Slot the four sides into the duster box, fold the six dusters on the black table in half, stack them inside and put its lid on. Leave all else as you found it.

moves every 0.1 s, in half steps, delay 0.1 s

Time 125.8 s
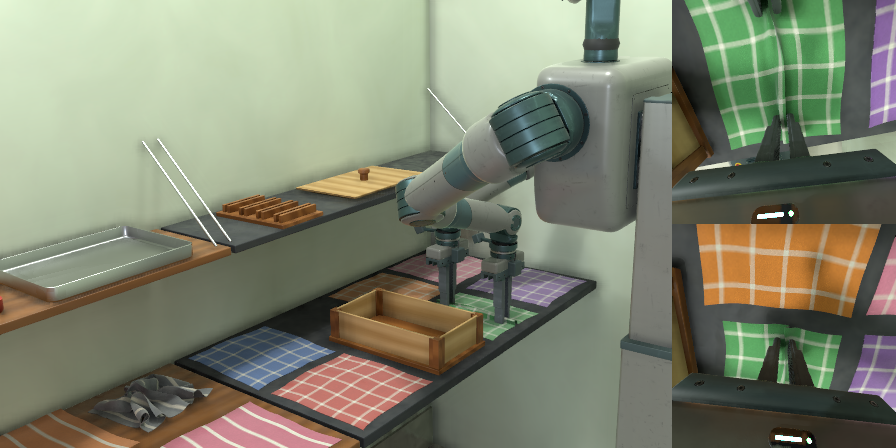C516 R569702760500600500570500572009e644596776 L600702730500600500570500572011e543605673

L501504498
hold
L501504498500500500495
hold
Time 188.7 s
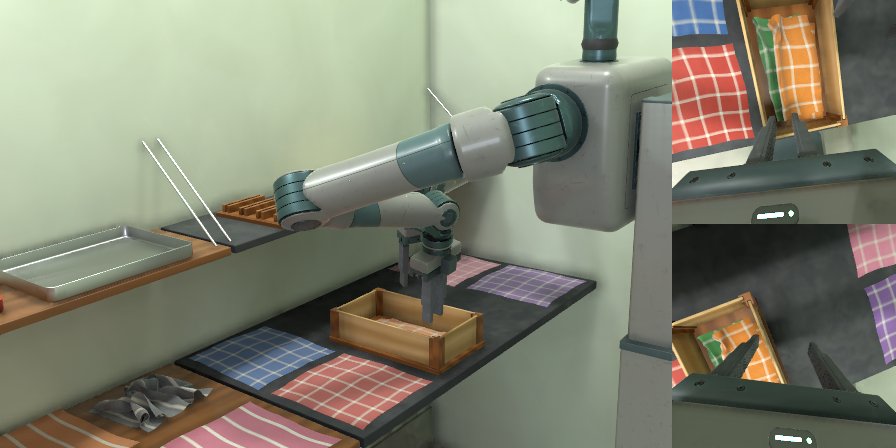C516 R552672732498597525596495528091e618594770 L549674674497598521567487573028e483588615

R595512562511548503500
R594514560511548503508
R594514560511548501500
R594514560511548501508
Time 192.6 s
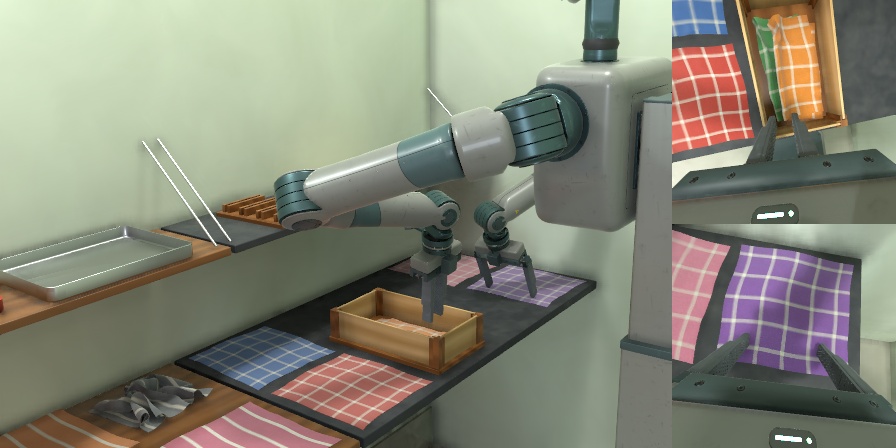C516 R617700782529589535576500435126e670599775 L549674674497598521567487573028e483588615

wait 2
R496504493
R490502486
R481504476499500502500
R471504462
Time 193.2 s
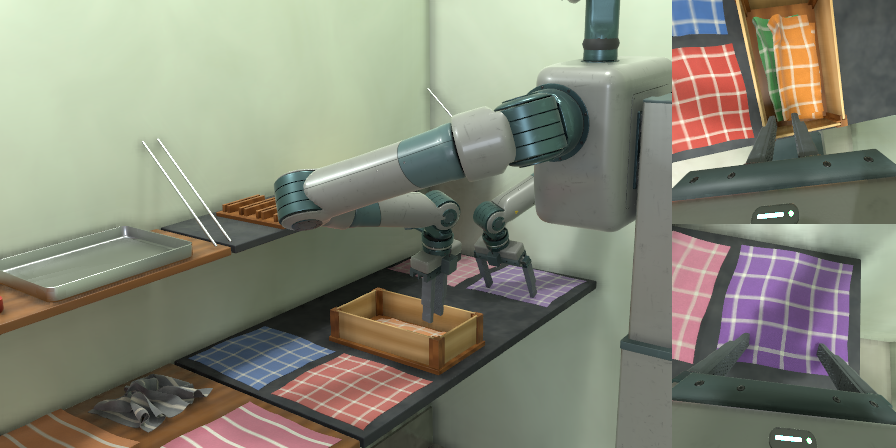C516 R617700781530589535576500435126e669599775 L549674674497598521567487573028e483588615

R463502454497500503500 L499498498
R458502449495500503500
R457502447
R458502449
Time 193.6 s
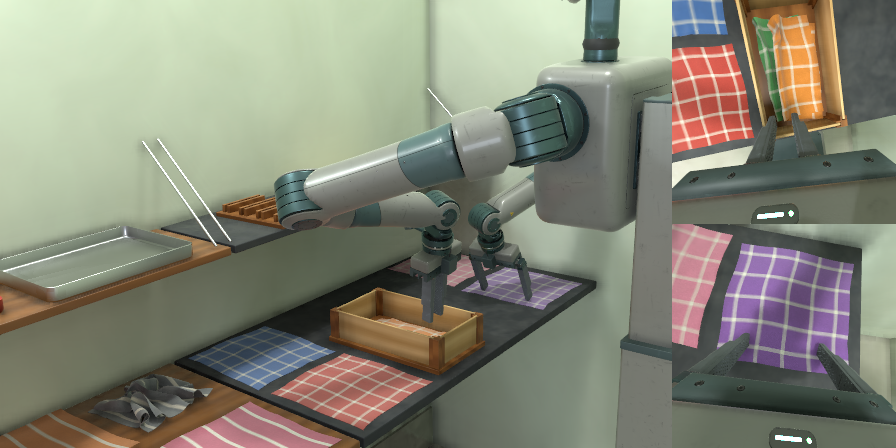C516 R611700775529590534576500435126e664602774 L549674674497598521567487573028e483588615

R460502449497498503500
R460502449497498503500
R460502449495498503500
R457502447495500505500
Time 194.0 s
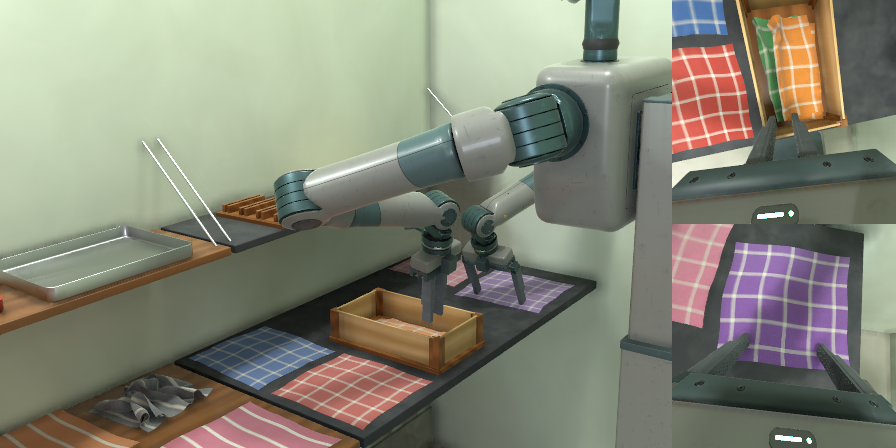C516 R605700768528590533576500435126e659605773 L549674674497598521567487573028e483588615

R458502449495500505500
R457500447495500505500
R458500449493500506500
R456500450493500506500
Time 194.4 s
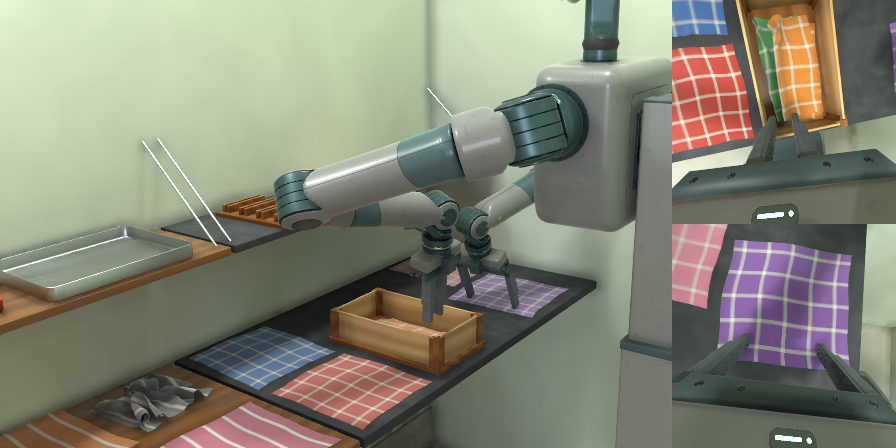C516 R599700761526592531576500435126e654608771 L549674674497598521567487573028e483588615

R456500450493500506500
R458498449491500506500
R458498449492500508500
R460498451492500508500
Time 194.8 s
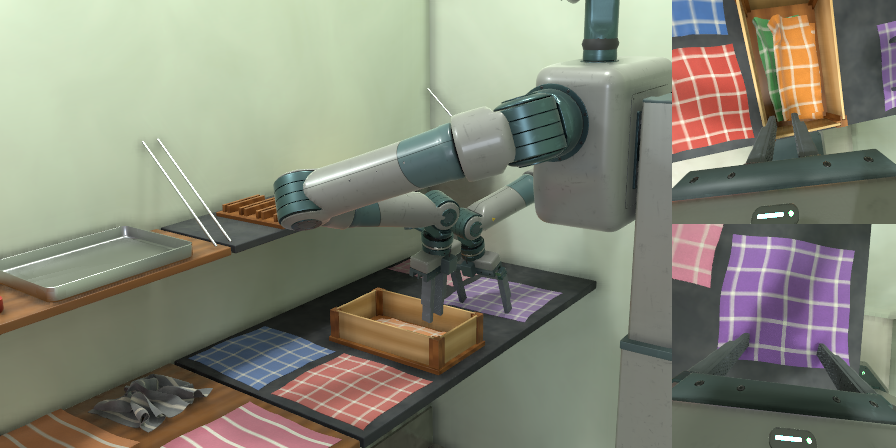C516 R592700753523593527576500435126e649610770 L549674674497598521567487573028e483588615

R458498451492500508500
R458498451492500508500
R458500451491500506500
R460504451491500506500
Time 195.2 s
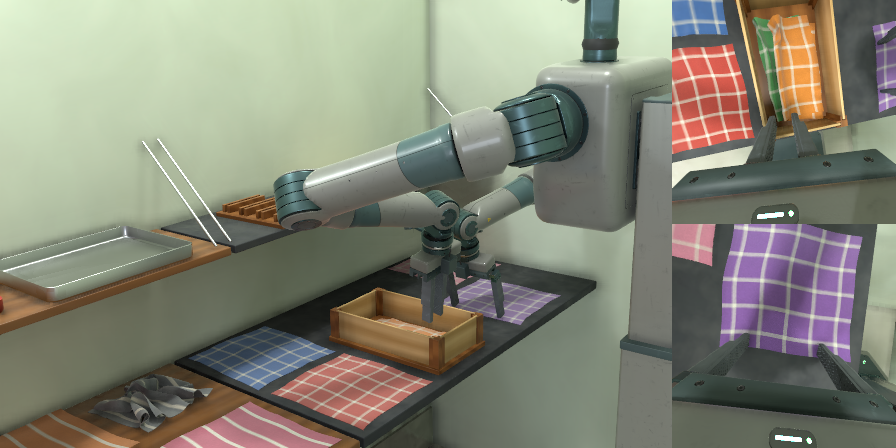C516 R585701745519596522576500435126e645612768 L549674674497598521567487573028e483588615

R460506451491500506500
R460506451492500508500
R460506451492500508500
R460504451490498509500
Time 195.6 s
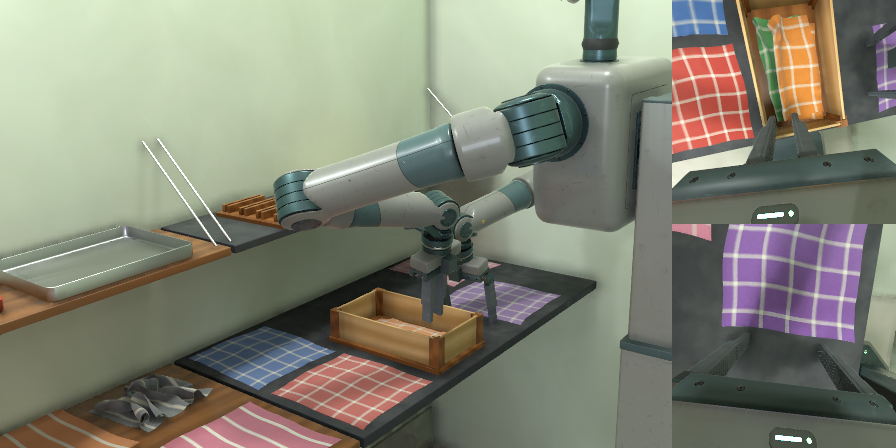C516 R580701739516597519576500435126e641614766 L549674674497598521567487573028e483588615

R458498449492498508500
R460494451492498508500
R467490459493500506500
R476490471495500505500
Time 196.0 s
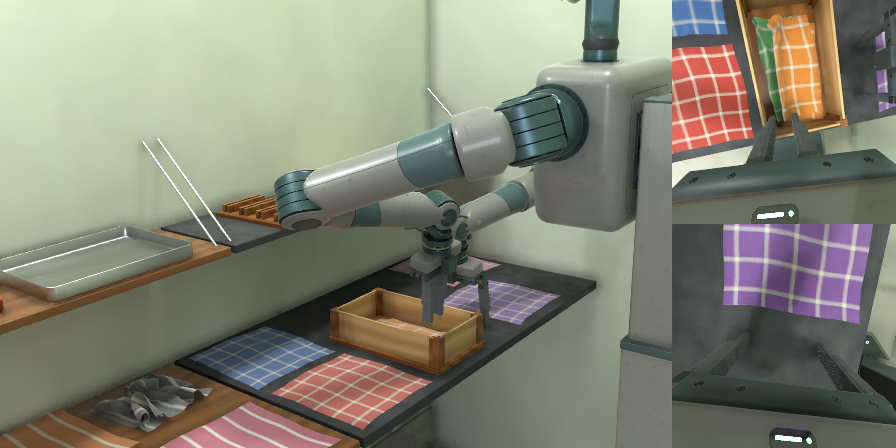C516 R574701732512598515577500436126e637616763 L549674674497598521567487573028e483588615

R487494481
R493498489
R497498495498500501500
hold
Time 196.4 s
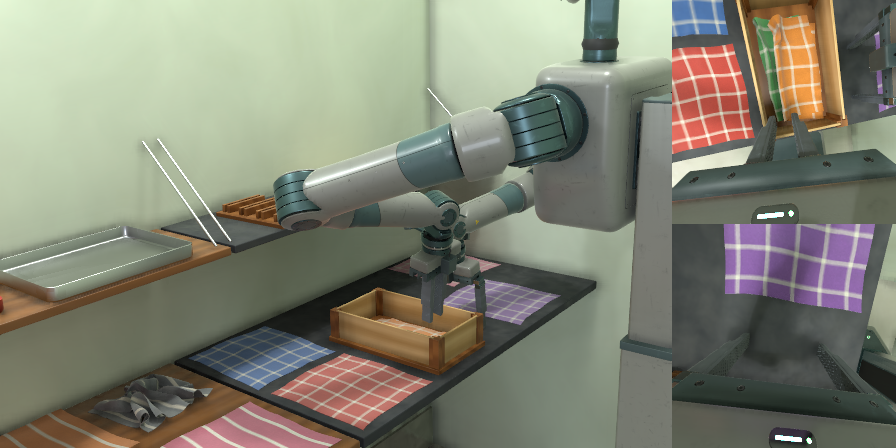C516 R572700729511598514577500436126e636617763 L549674674497598521567487573028e483588615

R499498498
hold
hold
R510486506
R519476516
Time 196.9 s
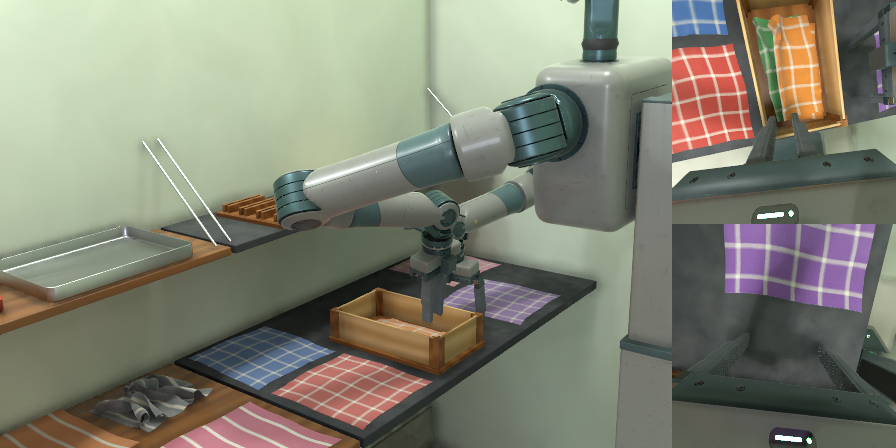C516 R572700729511599513577500436126e636617763 L549674674497598521567487573028e483588615

R531472533
R544476548
R553484559
R561490567
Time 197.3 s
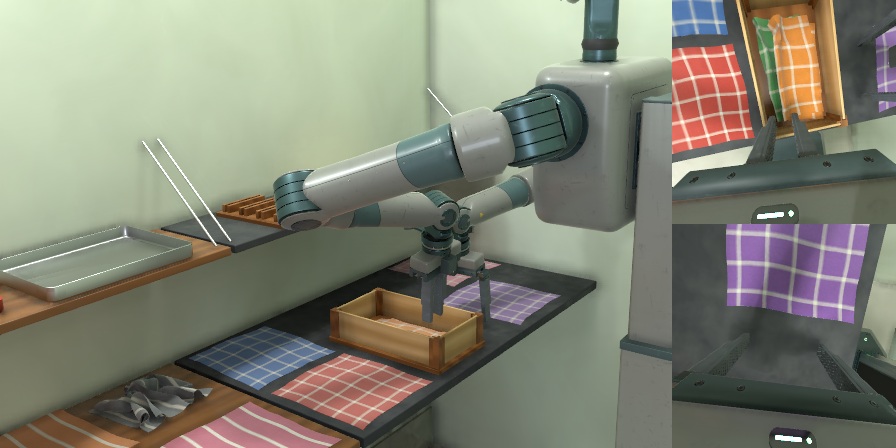C516 R577696736511599513577500436126e643613767 L549674674497598521567487573028e483588615

R563494568
R561498567
R558508561
R549518553
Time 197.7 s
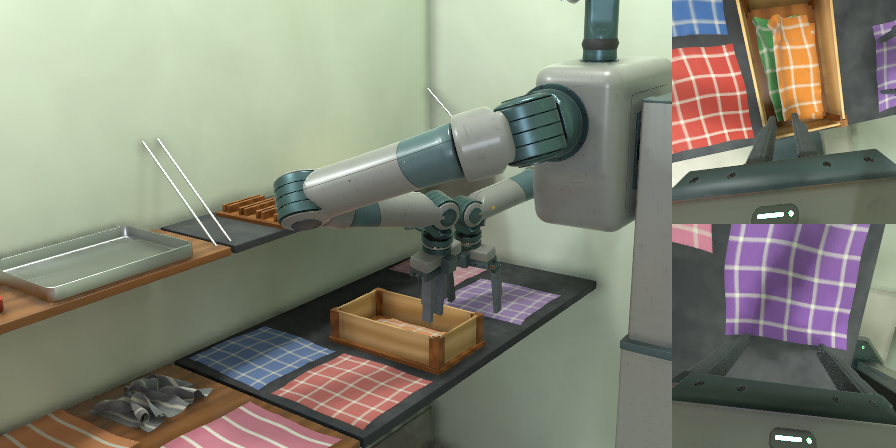C516 R587696747511599513577500436126e654608771 L549674674497598521567487573028e483588615

R537524540
R526524526
R516516514
R508508506
